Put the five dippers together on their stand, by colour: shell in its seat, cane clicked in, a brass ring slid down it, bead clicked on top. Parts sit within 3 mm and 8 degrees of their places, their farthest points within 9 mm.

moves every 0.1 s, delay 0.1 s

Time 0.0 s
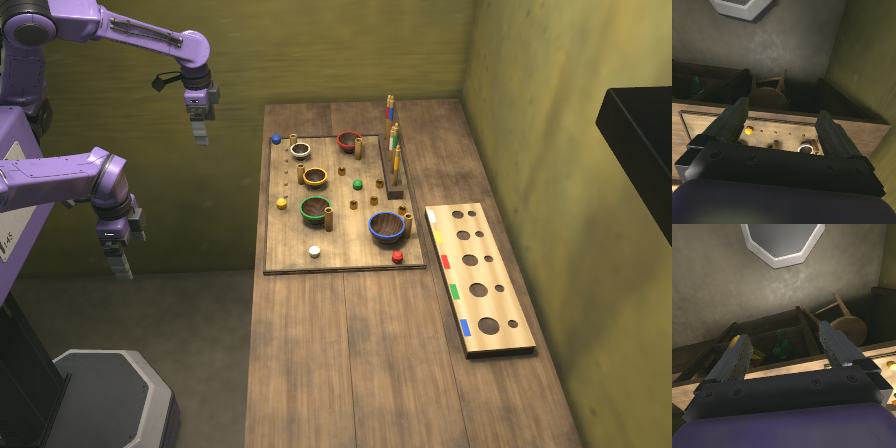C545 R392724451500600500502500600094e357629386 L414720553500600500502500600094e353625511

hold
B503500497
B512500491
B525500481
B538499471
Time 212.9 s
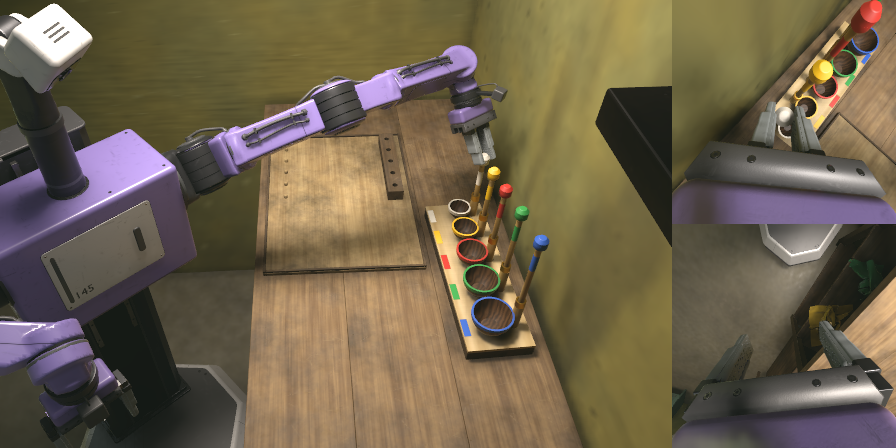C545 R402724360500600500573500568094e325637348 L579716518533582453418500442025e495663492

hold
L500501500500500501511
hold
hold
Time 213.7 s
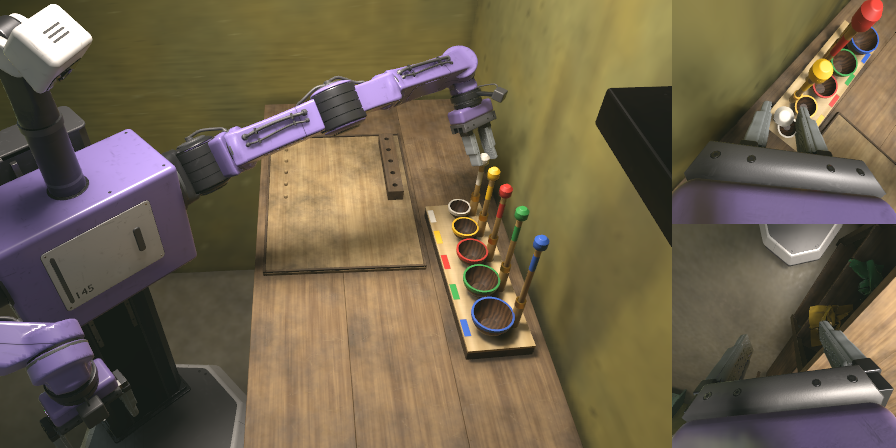C545 R402724360500600500573500568094e325637348 L579716518533582453418500443036e495663492

L502479497
L502478497
L501483497
hold
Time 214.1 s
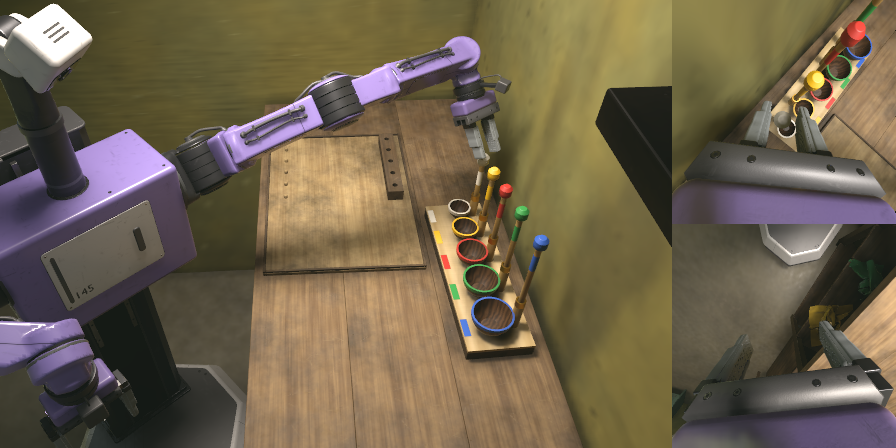C545 R402724360500600500573500568094e325637348 L580710517533582453418500443036e494661493

hold
hold
L500500500500500499471
hold
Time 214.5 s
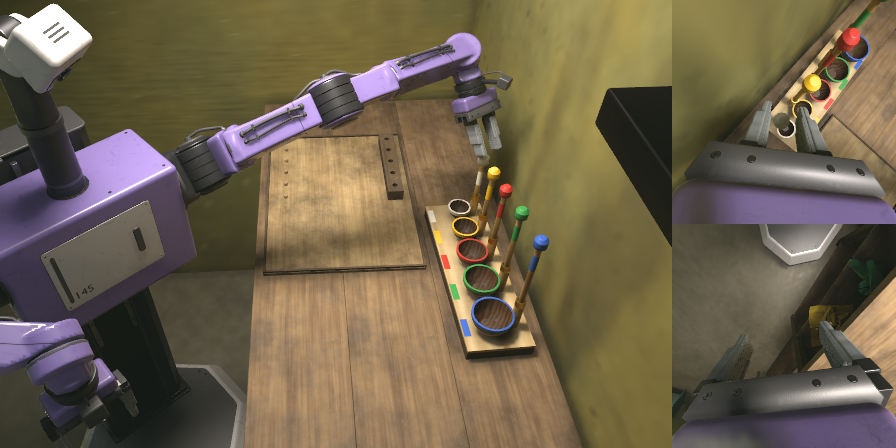C545 R402724360500600500573500568094e325637348 L580708516533582453418500442034e494660493

hold
hold
L500501500
L501506499
L501511499e504507496
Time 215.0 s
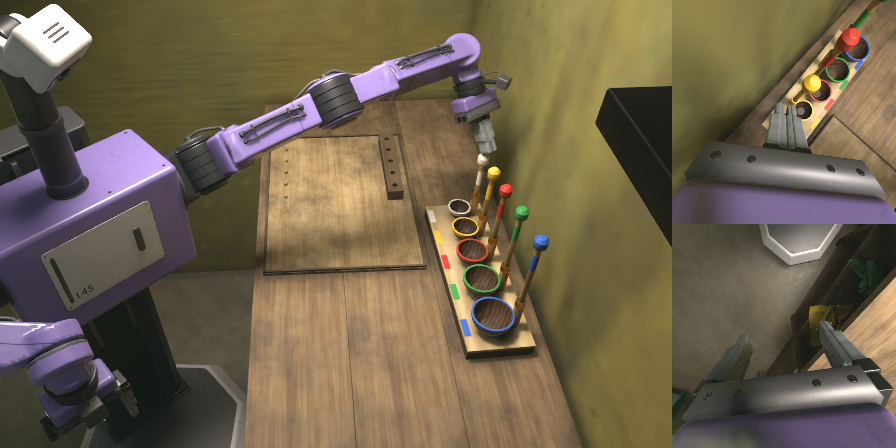C545 R402724360500600500573500568094e325637348 L580708516533582453418500442004e494660493

L501514498
L501515498
L501514499
hold
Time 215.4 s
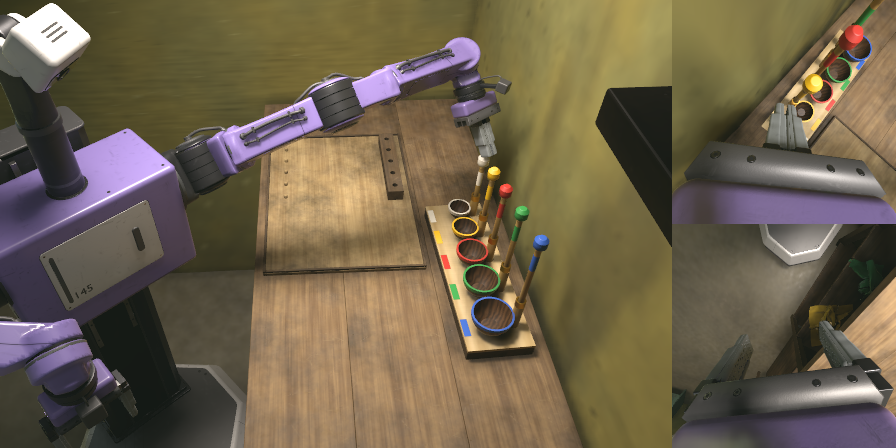C545 R402724360500600500573500568094e326637348 L580710515534581453418501443004e495661492

hold
hold
hold
hold
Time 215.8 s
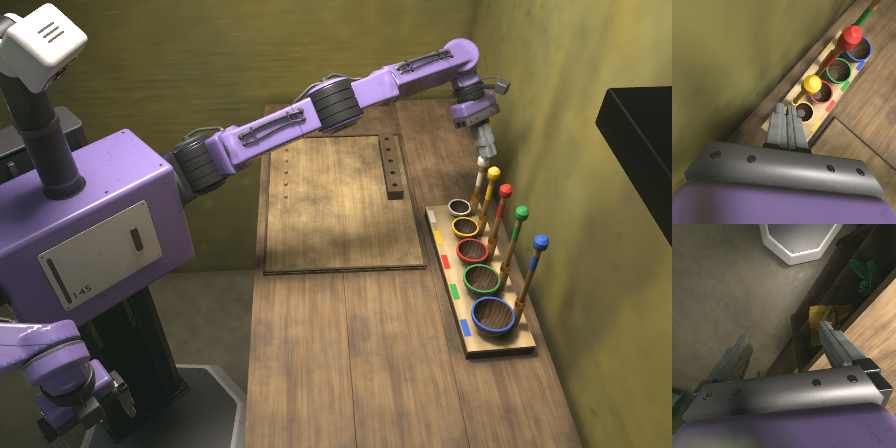C545 R401724360501600500573500568094e326637348 L580710515535581453418502443004e495662492

L501503504
L500494505
L500492504
hold
L498494500
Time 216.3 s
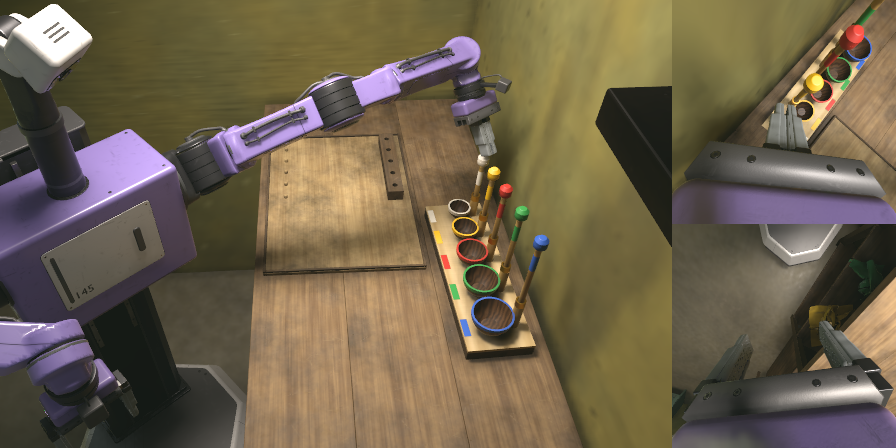C545 R403724360500600500573500568094e325637348 L581710516533582453418500442004e494661492

L498496500500500500532
hold
L501501501
hold
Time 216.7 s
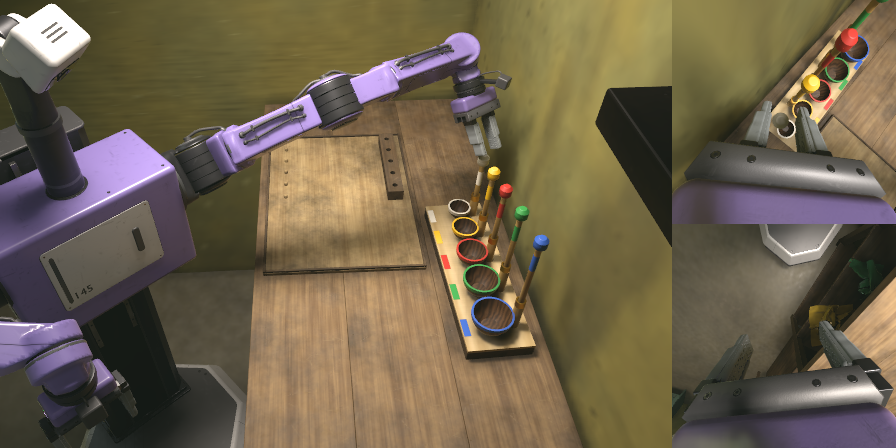C545 R402724360500600500573500568094e325637348 L580708516533582453418500443036e494660493

L500501500
L498507500
L498515502
L498521503
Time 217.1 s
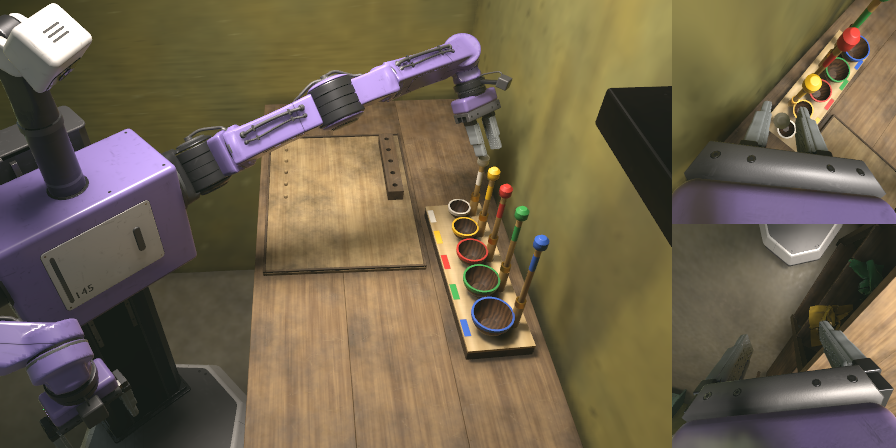C545 R402724360500600500573500568094e325637348 L580709517533582453418500443036e494661493

L498523503
L498516502
hold
L499502500
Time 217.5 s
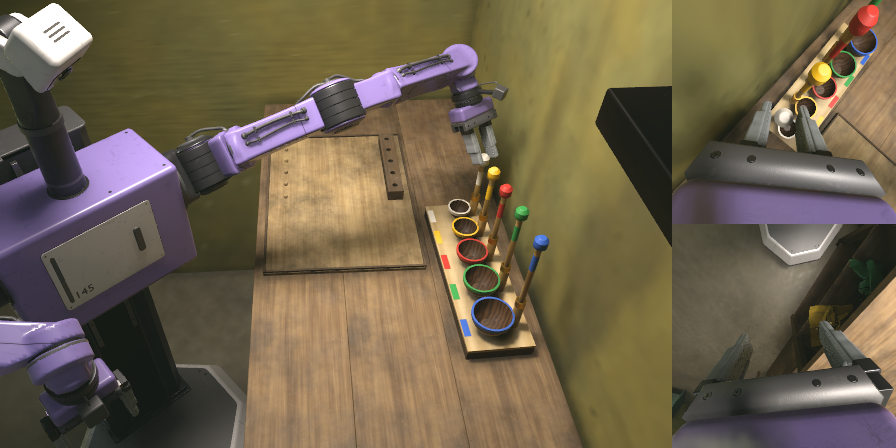C545 R402724360500600500573500568094e325637348 L579716518533582453418500442036e495662492

hold
L500500500500500500464
hold
hold
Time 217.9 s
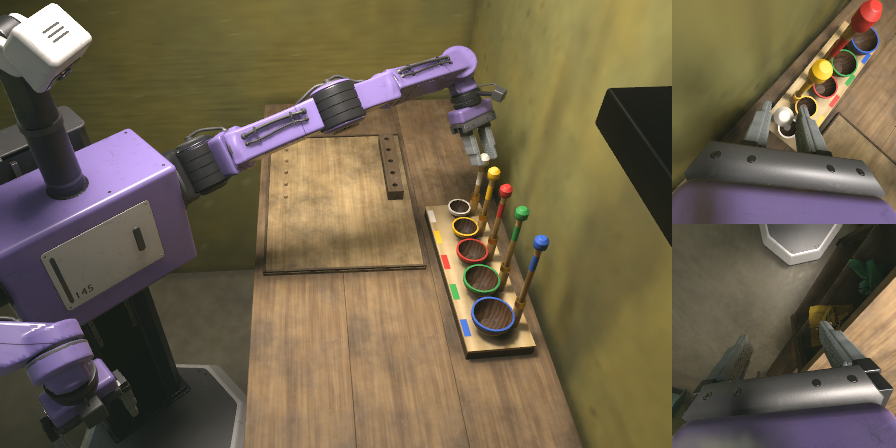C545 R402724360500600500573500568094e325637348 L579716518533582453418500442025e495662492

L500500500
hold
L500498500e501503498
L500496500
hold
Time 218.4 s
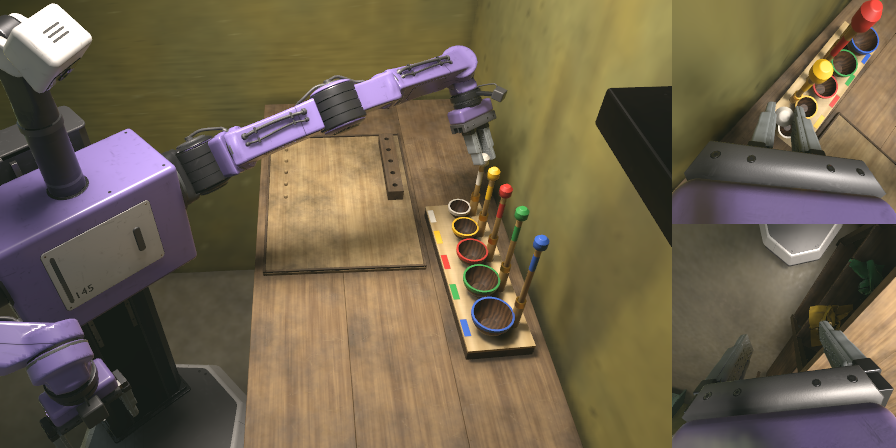C545 R402724360500600500573500568094e325637348 L579716518533582453418500442025e495663492

hold
hold
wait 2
L500502500
L500503500
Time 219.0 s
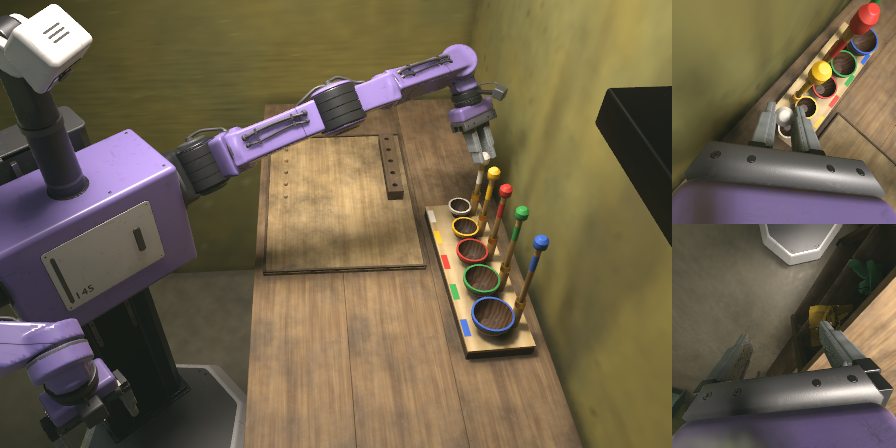C545 R402724360500600500573500568094e325637348 L579716518533582453418500442025e495663492

L499503500
hold
hold
L500500500500500500521
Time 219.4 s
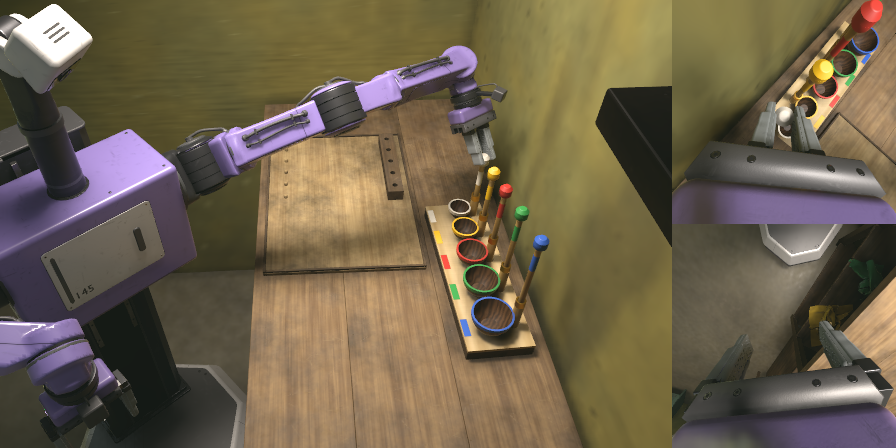C545 R402724360500600500573500568094e325637348 L579716518533582453418500442025e495663492

hold
hold
hold
L500499500
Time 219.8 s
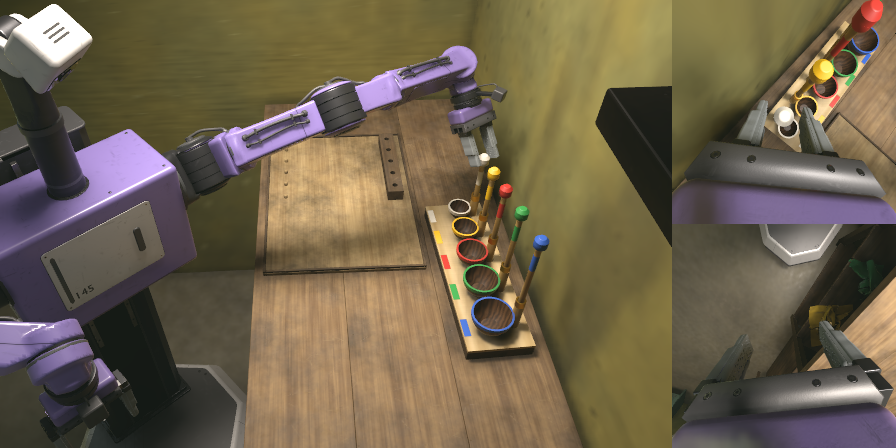C545 R402724360500600500573500568094e325637348 L579716518533582453418500442046e495663492

L500493500
L499485500
L495474499
L488467499
L473462497
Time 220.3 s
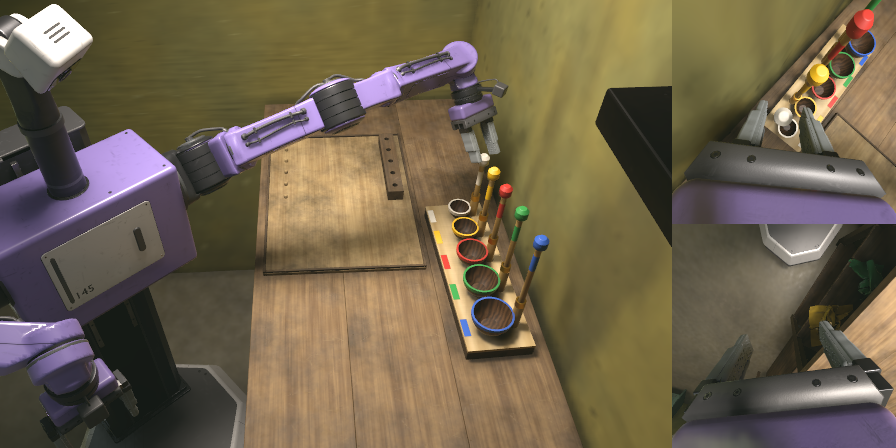C545 R402724360500600500573500568094e325637348 L579713518533582453418500442046e494661492

L458460496e482460470
L446461495e477457463
L441462494500500501540e474460464
L446468494500500501540
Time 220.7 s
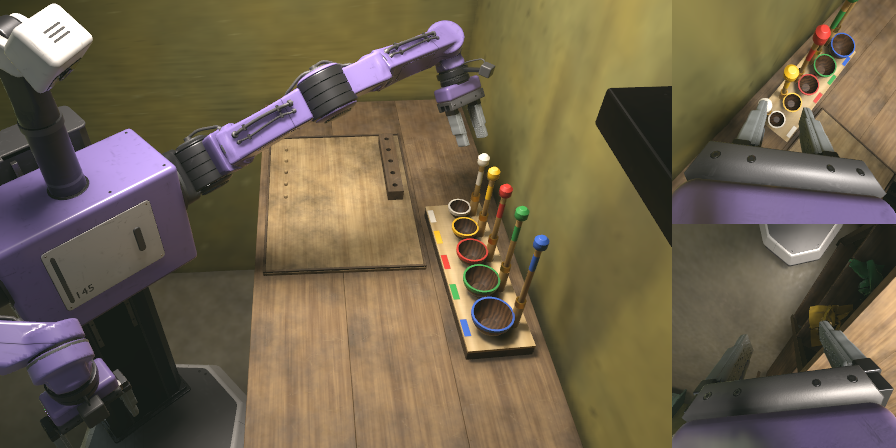C545 R402724360500600500573500568094e326637348 L568700517534582453418501442046e489649484

L455475496500500501531
L469483498
L481490498
L490495499
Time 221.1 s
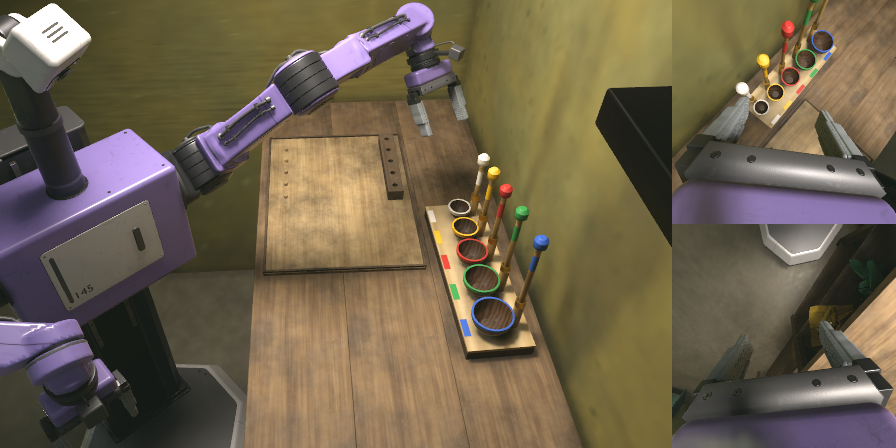C545 R402724360500600500573500568094e326637348 L552690515534582453419501442094e481639476

L495498499
hold
hold
hold
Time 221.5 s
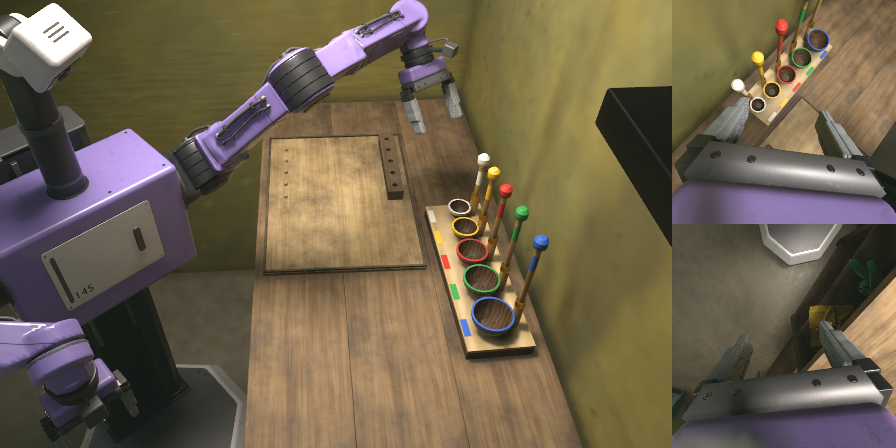C545 R402724360500600500573500568094e325637348 L550689515533582453419500442094e479638475

hold
hold
hold
hold
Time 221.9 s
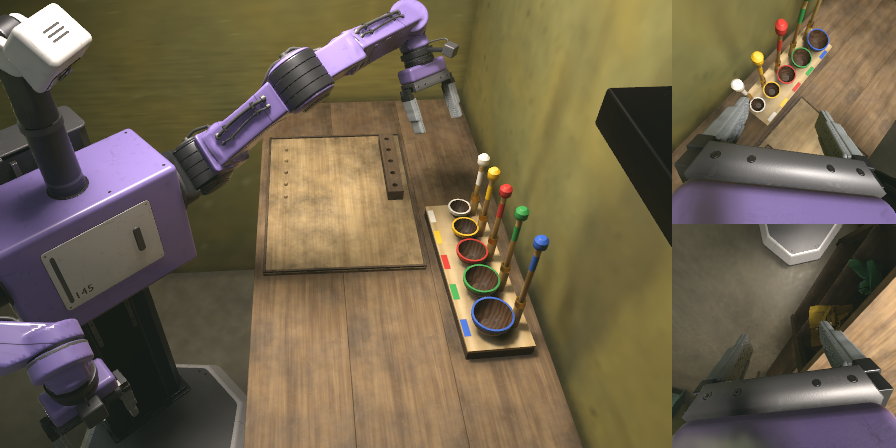C545 R402724360500600500573500568094e325637348 L549689515533582453418500442094e479638475

hold
hold
hold
hold
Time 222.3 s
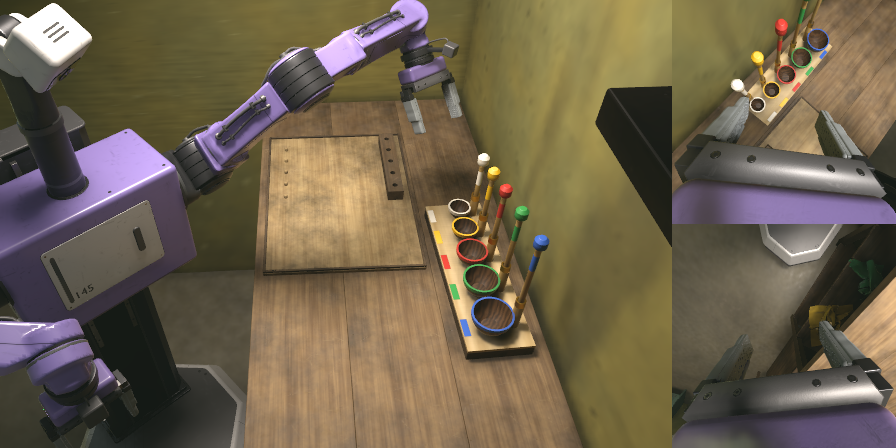C545 R402724360500600500573500568094e325637348 L550689515533582453418500442094e479638475

done
